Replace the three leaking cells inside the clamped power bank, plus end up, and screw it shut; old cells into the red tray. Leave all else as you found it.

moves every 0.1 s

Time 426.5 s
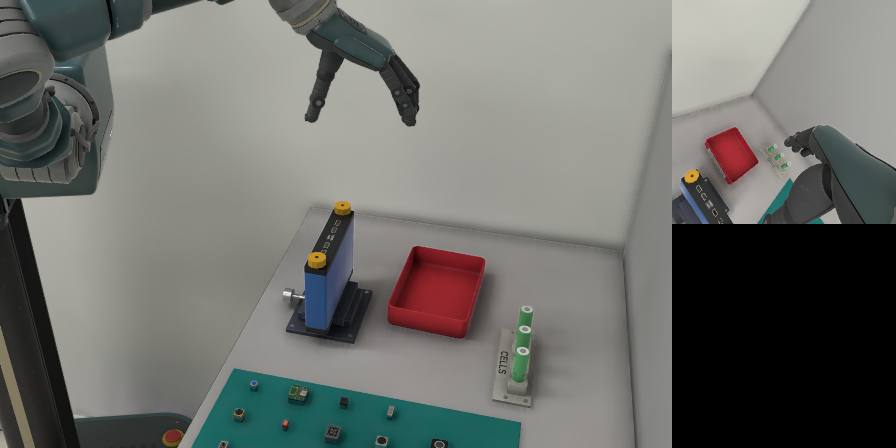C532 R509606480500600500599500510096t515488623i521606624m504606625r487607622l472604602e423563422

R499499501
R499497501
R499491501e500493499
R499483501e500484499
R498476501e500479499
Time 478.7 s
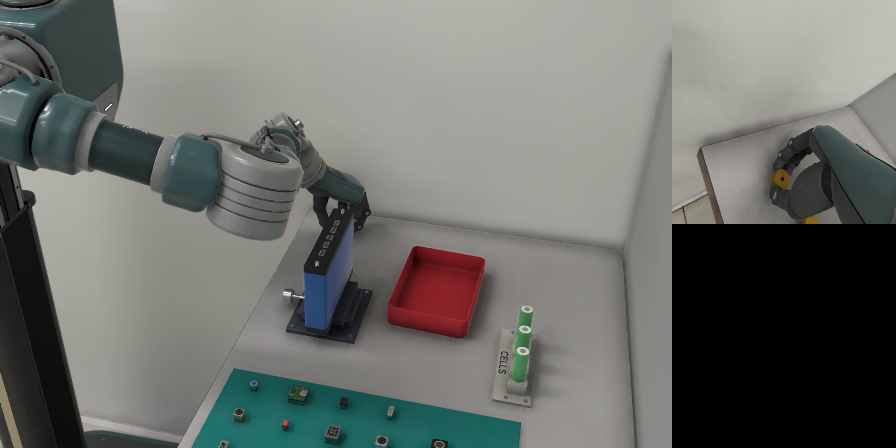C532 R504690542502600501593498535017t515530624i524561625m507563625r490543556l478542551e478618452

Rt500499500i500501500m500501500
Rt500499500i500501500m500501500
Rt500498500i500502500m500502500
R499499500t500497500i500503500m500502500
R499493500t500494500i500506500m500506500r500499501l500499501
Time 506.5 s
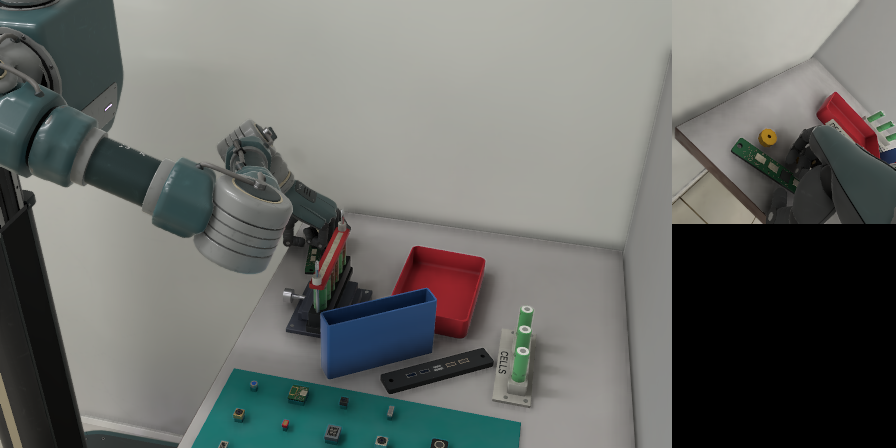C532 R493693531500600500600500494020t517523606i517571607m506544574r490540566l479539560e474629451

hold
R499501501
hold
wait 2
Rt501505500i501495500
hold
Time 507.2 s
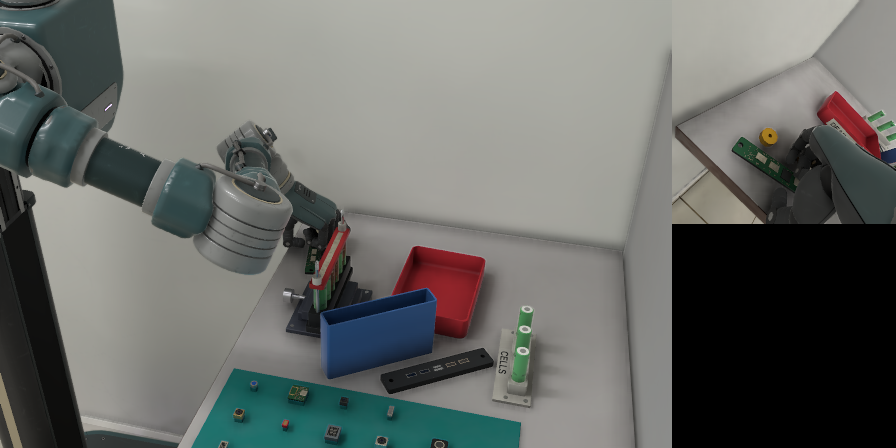C532 R493694531500600500600500494018t517524606i517570607m506544574r490540566l479539560e474629451

Ri500495500
Ri500495500
Rt500501500i500495500
Rt500502500i501495500
Rt500503500i501495500
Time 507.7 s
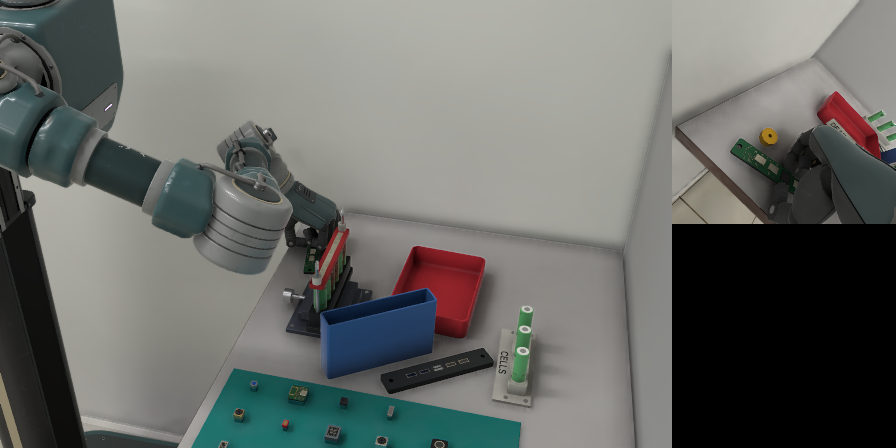C532 R493694531500600500600500494009t518529606i518562608m506543574r490540566l479539560e474629451

Rt500504500i501495500
Rt500501499i500498499m500500499r500500499
R499501500t500503498i500496497m500500497r500500497l500500498
R499502500t500504498l501500497
Rt501505498i501494497m500500497r500500497
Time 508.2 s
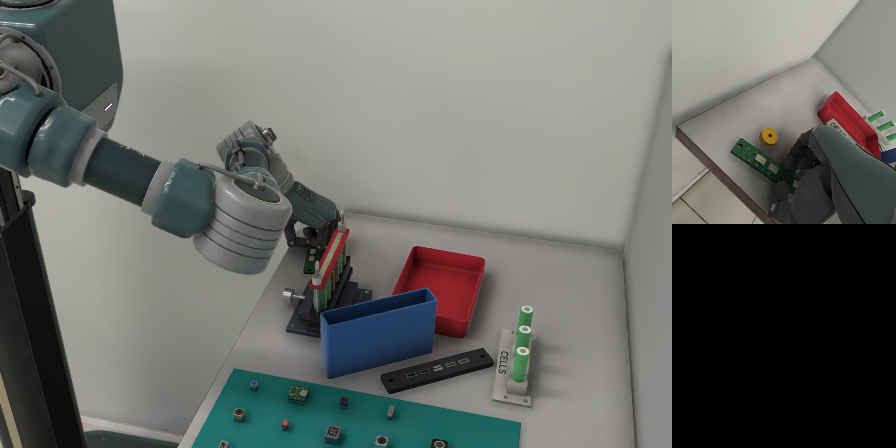C532 R493694531500600500600500494008t517530606i518562608m506544572r490540564l479539557e474629451

Rm500500497r500500497l501501497
R500501500
Rt500504498m500500497r500500497l500500498
Rm500500497r500500497l500500498
hold
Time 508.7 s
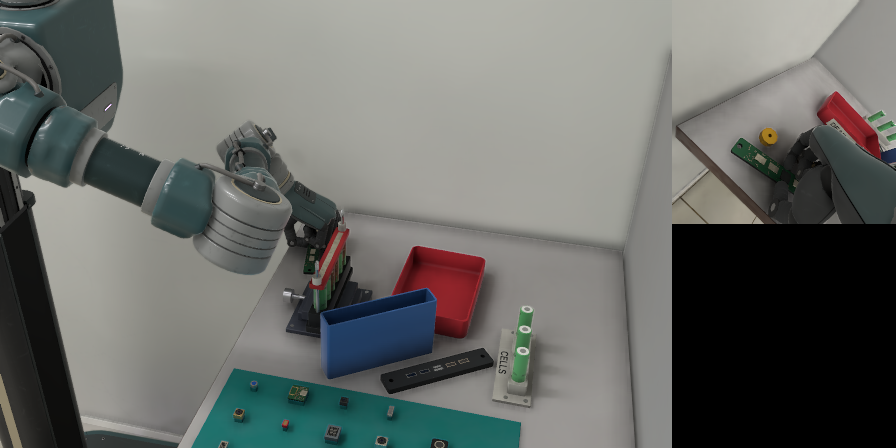C532 R493694531500600500600500494008t518530606i518562608m506544567r490540560l479540554e474629451

Rm500500497r500501497l500501498
hold
R500499500m500500497l500501498
R500495500
R499492501m500501498r499501499l500501499
R499491501
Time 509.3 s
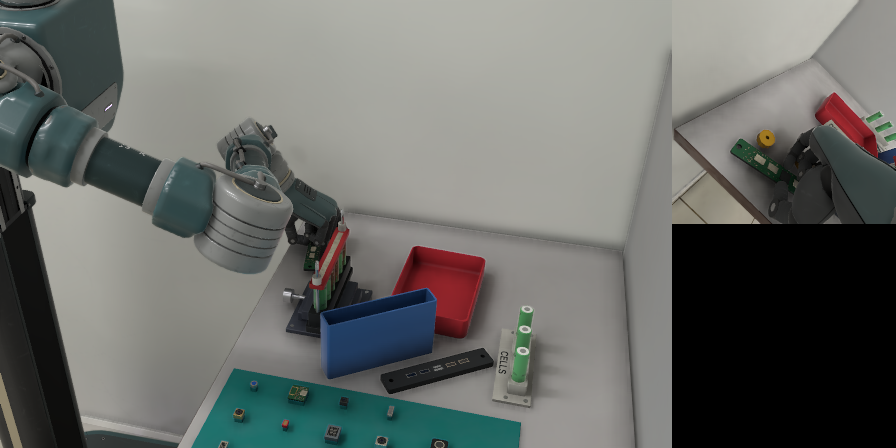C532 R493692531500600500600500494008t518530607i518562608m506544563r490541557l478541551e474628451

R499493501
R499496501r500502499
hold
hold
hold
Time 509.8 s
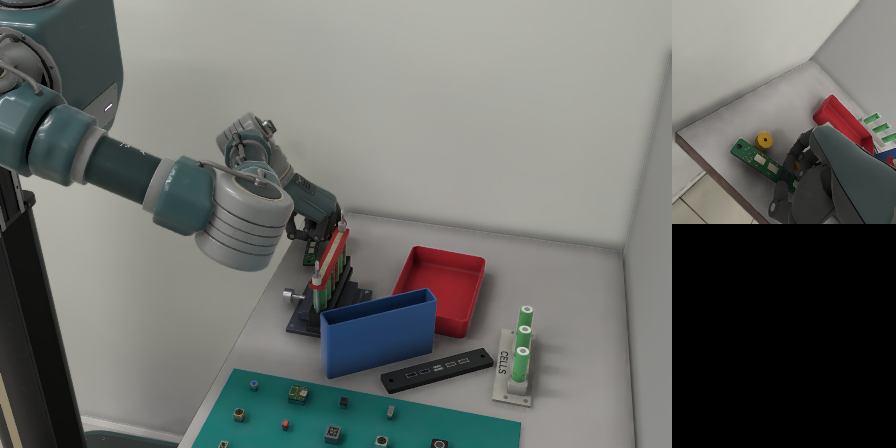C532 R493690531500600500600500494008t518530607i518562608m506545562r490543556l478542551e474628451

R500494500
R500487500
R500478501500499500500
R503473502e506483498
R514478503501496501500
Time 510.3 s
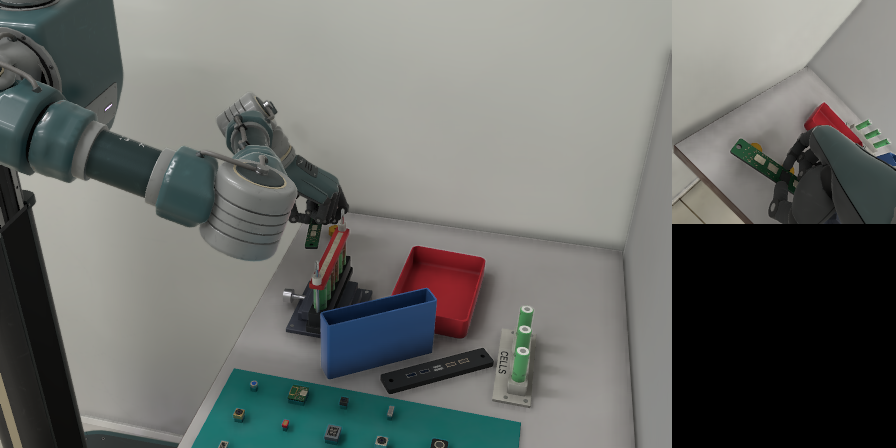C532 R495681532500600500600500495008t518530607i518562608m506545562r490543556l478542551e476623450

R524489505501494501500
R520508504501495500500
R510522503
R502523502500499500500
R499516501
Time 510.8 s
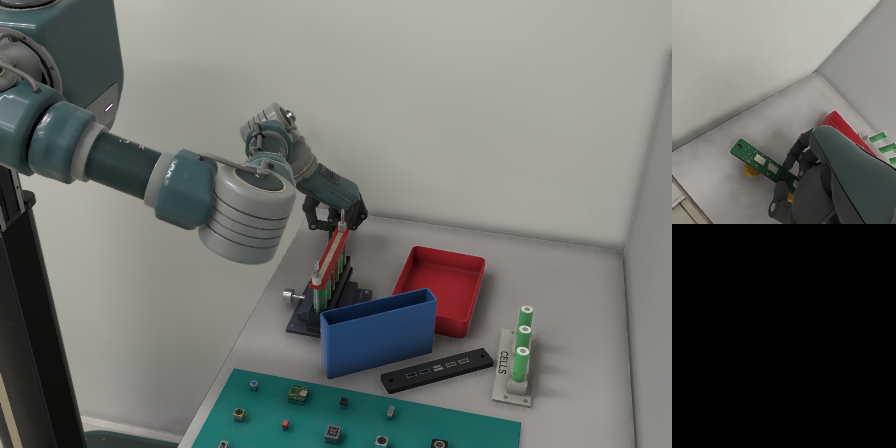C532 R502687533499600501600501502008t518530607i518562608m506545562r490543556l478542551e476624449

R499511501
R499508500e500500500
R499504501e500499500
hold
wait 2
R499500501t500502499i501497499
